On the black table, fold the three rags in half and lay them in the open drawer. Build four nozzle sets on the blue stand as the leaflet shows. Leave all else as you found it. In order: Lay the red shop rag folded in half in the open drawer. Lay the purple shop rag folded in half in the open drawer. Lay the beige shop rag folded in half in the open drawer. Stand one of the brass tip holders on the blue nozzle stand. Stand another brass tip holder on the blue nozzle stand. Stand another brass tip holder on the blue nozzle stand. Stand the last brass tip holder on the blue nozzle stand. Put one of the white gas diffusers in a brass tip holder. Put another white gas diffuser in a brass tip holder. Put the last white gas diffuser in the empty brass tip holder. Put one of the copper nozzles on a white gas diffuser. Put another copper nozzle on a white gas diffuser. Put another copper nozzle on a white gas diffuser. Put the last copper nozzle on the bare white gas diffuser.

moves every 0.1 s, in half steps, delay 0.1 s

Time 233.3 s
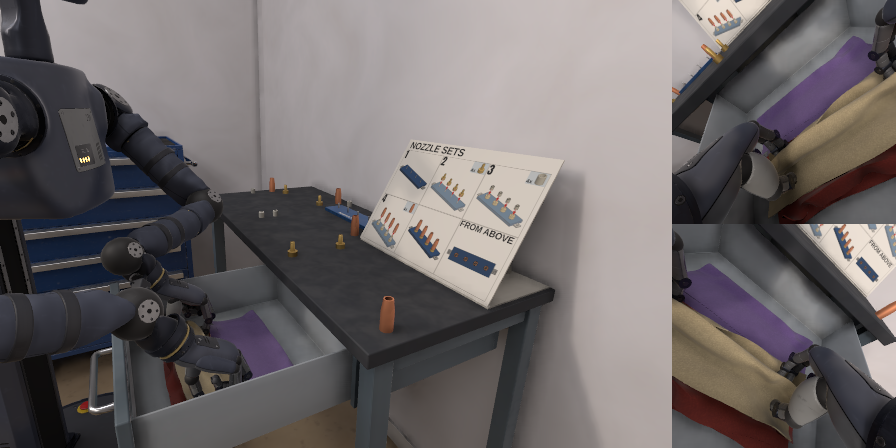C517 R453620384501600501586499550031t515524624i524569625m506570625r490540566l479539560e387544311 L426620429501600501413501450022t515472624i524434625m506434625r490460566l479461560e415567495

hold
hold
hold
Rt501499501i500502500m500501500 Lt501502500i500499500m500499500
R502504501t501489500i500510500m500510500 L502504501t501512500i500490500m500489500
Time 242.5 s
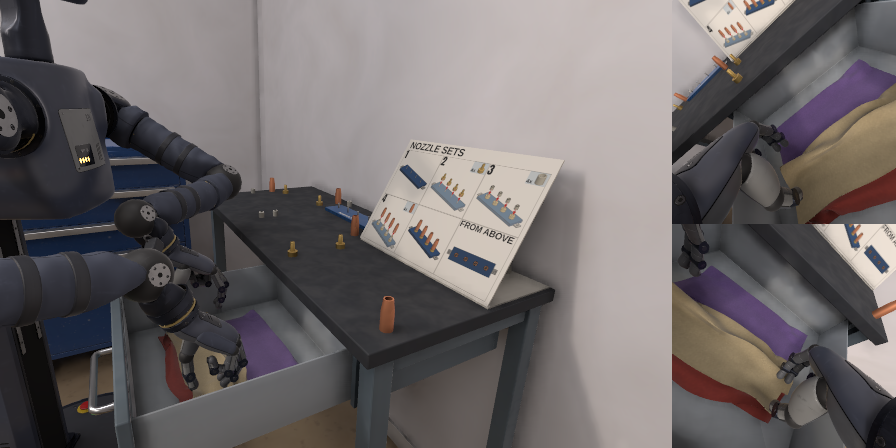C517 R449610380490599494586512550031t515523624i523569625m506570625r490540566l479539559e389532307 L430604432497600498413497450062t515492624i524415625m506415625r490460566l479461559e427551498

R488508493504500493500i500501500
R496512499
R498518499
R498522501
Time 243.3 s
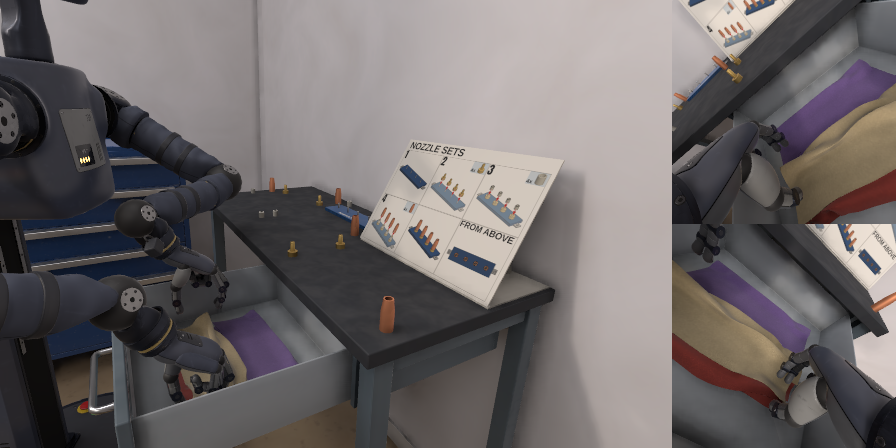C517 R446617378495600498586505550032t515523625i524571626m506570625r490540566l479539559e386535307 L430604432497600498414497450062t515492624i524415625m506415625r490460566l479461559e427551498

hold
hold
hold
hold
R502502501t500505500i500495500m500496500
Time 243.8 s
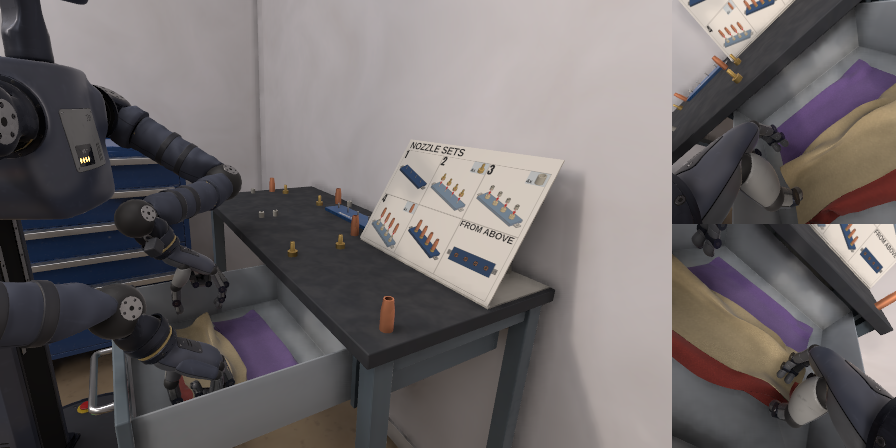C517 R446618378495600497586505550032t515523625i524571626m506570625r490540566l479539559e386535307 L430604432497600498414497450062t515492624i524415625m506415625r490460566l479461559e427551498

R505502503t500506500i500494500m500495500
R505502503i500494500m500495500
R507500502t500505500i500494500m500495500
R507500502t500505500i500494500m500495500
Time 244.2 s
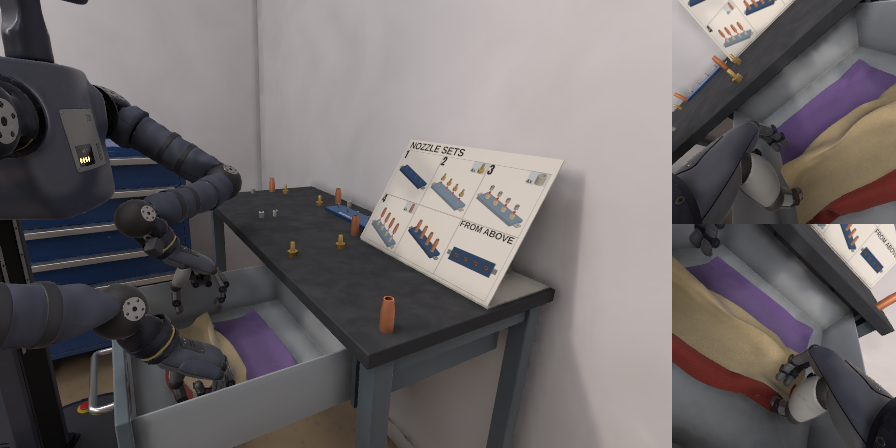C517 R448619379495600498586505550020t515529625i524564626m506564625r490540566l479539559e386537308 L430604432497600498414497450062t515492624i524415625m506415625r490460566l479461559e427551498

R505500503i500494500m500495500
R505500505t499505500i500494500m500495500
R505500505t499505500i500494500m500495500
R505500505t500505500i500494500m500495500
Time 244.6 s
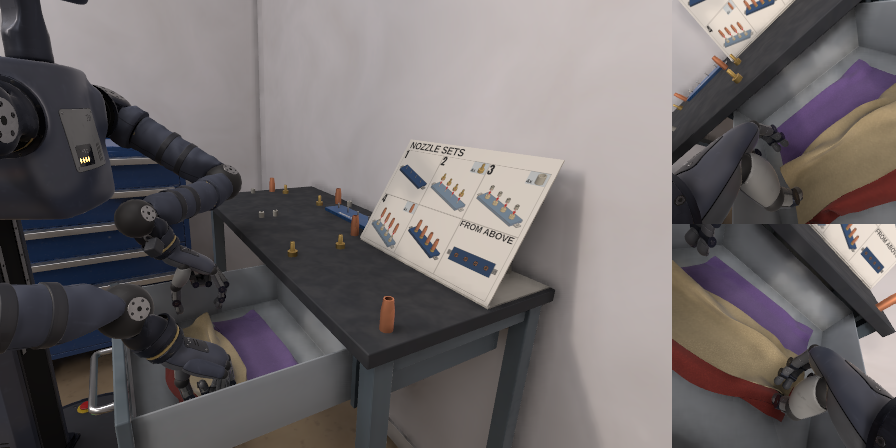C517 R449619380495600497586505550007t515535625i524556626m506558626r490540566l479539559e387538308 L430604432497600498414497450062t515492624i524415625m506415625r490460566l479461559e427551498

R505498503t500506500i500493500m500495500
Rt500505500i500493499m500495500
Rt500506500i500494499m500494500
R500500500t500508499m500493499
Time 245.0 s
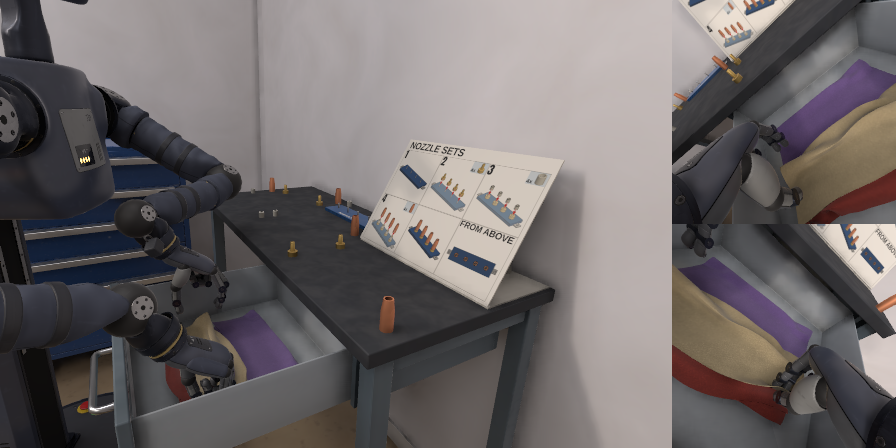C517 R450619380495600498586505550000t515537626i525551626m506554627r490540566l479539559e387538308 L430604432497600498414497450062t515492624i524415625m506415625r490460566l479461559e427551498

Rt500505499m500493499
Rt501513496i498494498m499494497r500500499
Rt502521492i496490496m499491494r500500497l500500498
Rt503528489i495488495m499489493l501500497
Rr500500497
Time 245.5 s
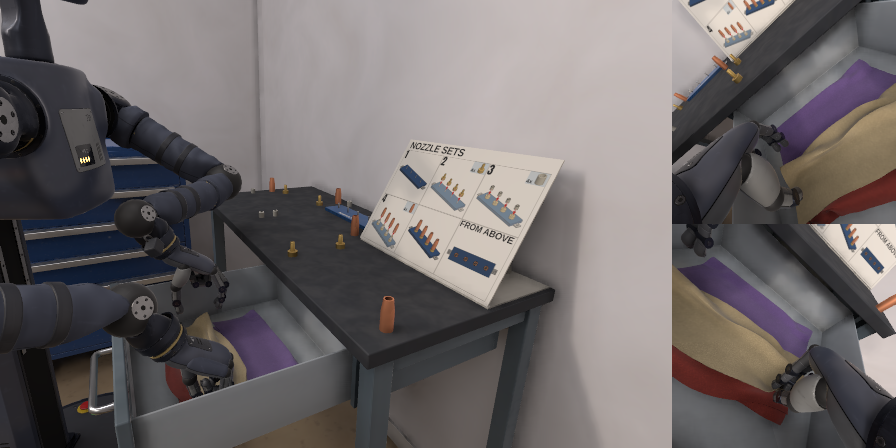C517 R450619380495600497586505550000t514537626i524550626m506552626r490540565l479539558e387539308 L430604432497600498414497450062t515492624i524415625m506415625r490460566l479461559e427551498

Rr500500497l501501497
Rr500500497
Rr500500497l500500498
Rr500500497l500500498
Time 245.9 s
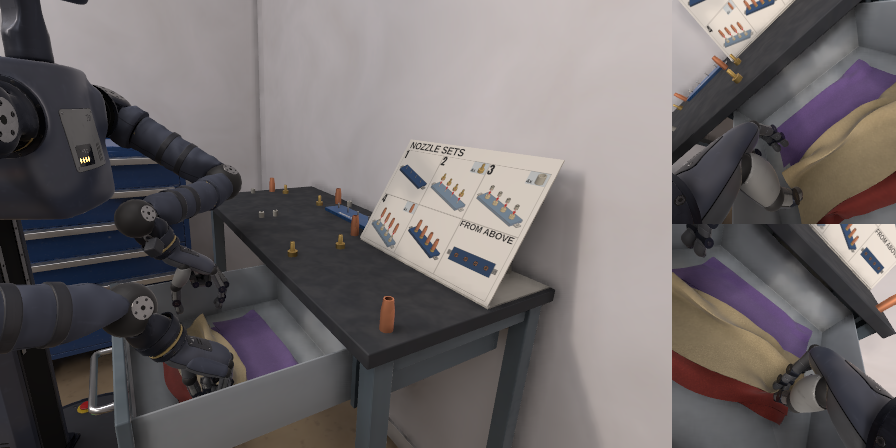C517 R450619380495600498586505550000t514538626i523550626m508551626r490540561l479540555e387539308 L430604432497600498414497450062t515492624i524415625m506415625r490460566l479461559e427551498

Rl500500498 L498500499t500492500i500507500m500507500
R501496502r500501497l500501498 L495500497t500487500i500512500m500512500
R501490502 L491498496501500502500i500512500m500512500e504494491
R502482501l500501499 L484498494t500496500i500501500m500501500e507488488
